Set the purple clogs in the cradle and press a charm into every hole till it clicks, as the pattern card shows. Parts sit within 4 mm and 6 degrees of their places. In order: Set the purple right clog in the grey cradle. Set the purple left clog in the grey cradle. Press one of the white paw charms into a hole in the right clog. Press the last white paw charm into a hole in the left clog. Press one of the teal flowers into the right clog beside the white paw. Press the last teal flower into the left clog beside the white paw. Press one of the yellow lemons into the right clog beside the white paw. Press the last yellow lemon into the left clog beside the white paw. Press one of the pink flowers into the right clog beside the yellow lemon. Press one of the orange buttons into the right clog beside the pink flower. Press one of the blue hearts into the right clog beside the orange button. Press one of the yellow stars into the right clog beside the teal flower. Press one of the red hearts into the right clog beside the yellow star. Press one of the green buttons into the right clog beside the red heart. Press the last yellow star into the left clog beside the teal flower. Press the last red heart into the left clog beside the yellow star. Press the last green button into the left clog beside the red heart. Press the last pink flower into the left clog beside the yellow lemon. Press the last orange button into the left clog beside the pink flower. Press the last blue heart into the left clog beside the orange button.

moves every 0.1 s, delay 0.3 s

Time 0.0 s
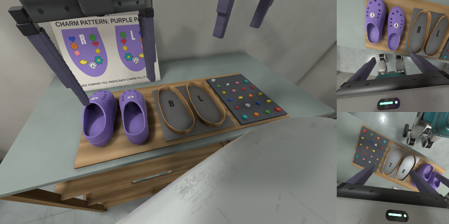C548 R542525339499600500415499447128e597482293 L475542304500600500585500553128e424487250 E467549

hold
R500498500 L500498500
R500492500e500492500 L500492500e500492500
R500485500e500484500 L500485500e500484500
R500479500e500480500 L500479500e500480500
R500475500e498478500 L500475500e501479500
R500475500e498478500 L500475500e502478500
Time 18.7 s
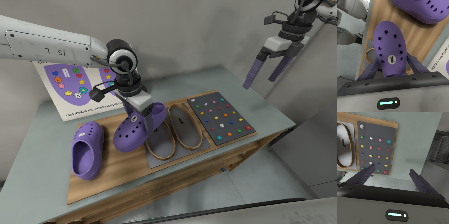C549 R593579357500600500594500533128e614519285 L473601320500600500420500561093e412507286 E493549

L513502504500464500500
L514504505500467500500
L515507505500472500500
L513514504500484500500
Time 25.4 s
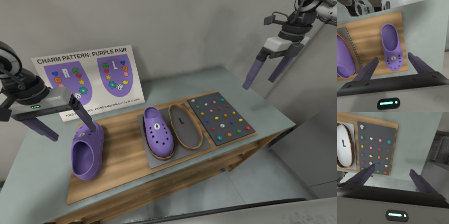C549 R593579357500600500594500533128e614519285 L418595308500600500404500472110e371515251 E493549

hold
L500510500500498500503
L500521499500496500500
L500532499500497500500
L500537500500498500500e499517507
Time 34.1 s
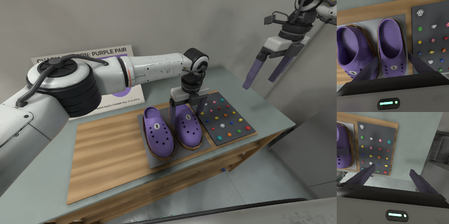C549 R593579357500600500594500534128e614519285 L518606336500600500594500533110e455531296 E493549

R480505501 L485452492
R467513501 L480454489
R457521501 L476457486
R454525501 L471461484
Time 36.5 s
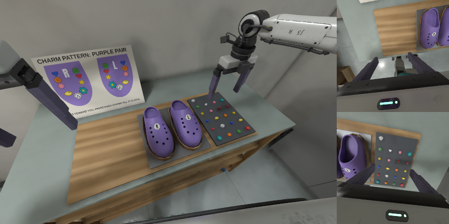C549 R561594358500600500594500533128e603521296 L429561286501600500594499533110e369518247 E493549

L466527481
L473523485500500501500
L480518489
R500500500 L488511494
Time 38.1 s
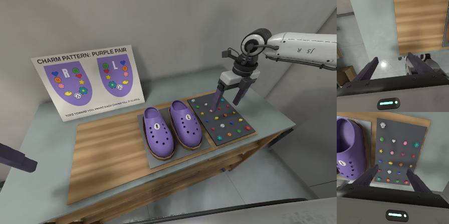C549 R562606342500600500594499533086e613525288 L401581271500600500594500533110e362535211 E493549

R501515493
R500507498
R500502500
hold
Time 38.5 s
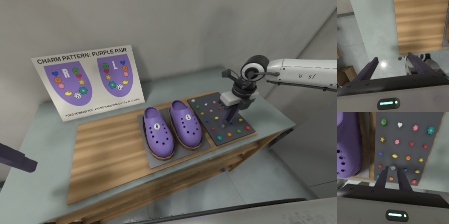C549 R563617334500600500594500533032e617530285 L401581271500600500594500533110e362535211 E493549

R500500500
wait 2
R501506500
R501511500
R501511500
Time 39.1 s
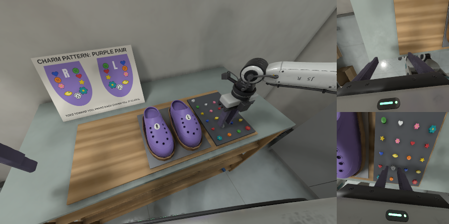C549 R563618334500600500594500533032e617530285 L401581271500600500594500533110e362535211 E493549

R501509500
R500506500
hold
R500500500
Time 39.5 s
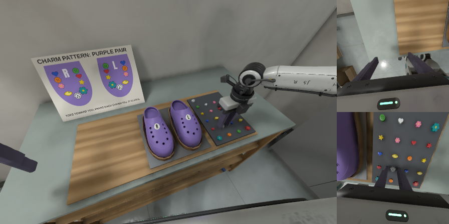C549 R564622334500600500594500533032e616532286 L401581271500600500594500533110e362535211 E493549

R501500500500501500467
Re500497500
R500500500
hold
hold
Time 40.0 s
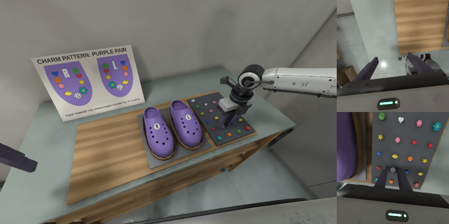C549 R564623335500600500595500532032e616532286 L401581271500600500594500533110e362535211 E493549

hold
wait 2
R500492500
R498483499501500500509
R491472495503499501500
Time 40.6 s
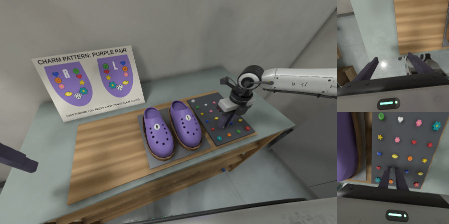C549 R564624334500600500595500532019e616532286 L401582271500600500594500533110e362535210 E493549

R482464491504499501500
R472465485505500502500
R464470481505500502500e496486502
R460476479505500502500e491485507
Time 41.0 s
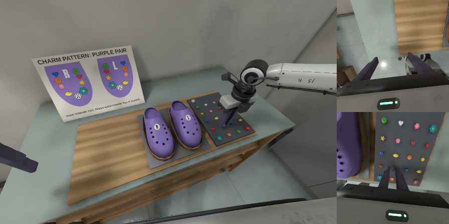C549 R561614333499600503595500533019e618528284 L401582271500600500594500533110e362535210 E493549

R458481477505500502500e487487511
R456484477505500503500e481488515
R456487476505500503500e476489518
R455490477505500503500e472488520
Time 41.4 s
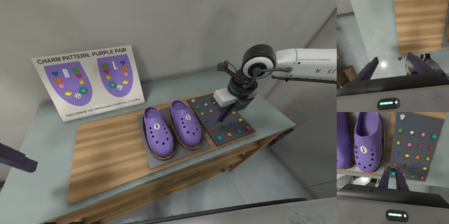C549 R545601325496599512595500533020e614522286 L401581271500600500594500533110e362535211 E493549

R454492477505499503500e466486521
R454494477505499502500
R454497477506500502500
R454501478506500503500
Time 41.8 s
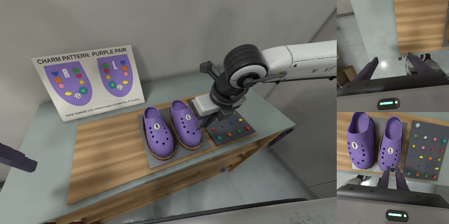C549 R525596314493598520595500533020e601516295 L401581271500600500594500533110e362535211 E493549

R457505481505500503500
R466509488504500503500
R477512494
R489510498501499501500e486501503
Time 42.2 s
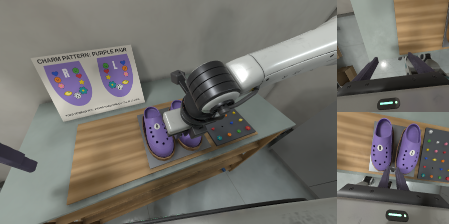C549 R504595304490595529594500533020e579512305 L401581271500600500594500533110e362535211 E493549

R497505501e497500501
Re501501500 L500500500
hold
hold
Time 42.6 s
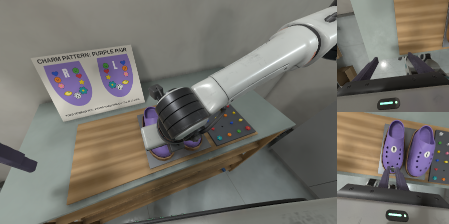C549 R496599302488594532594500533020e571513307 L401581271500600500594500533110e362535211 E493549

hold
hold
R499506502500501500490
R498512503
R498514503
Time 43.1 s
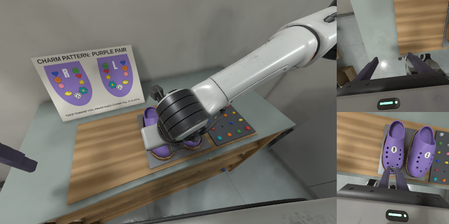C549 R496599302488594532594501534020e571514307 L401581271500600500594500533110e362535211 E493549

R498513502
R498512503500501500500
R498509504
R499506502
